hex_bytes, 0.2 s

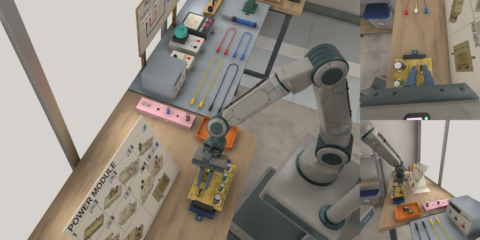R 127 1049 477, -18 82 -54, -95 1 32, 16. Camera 1140, 4 82 58, 100 -5 0

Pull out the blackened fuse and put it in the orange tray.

7EE80A82779D7FA865D9B
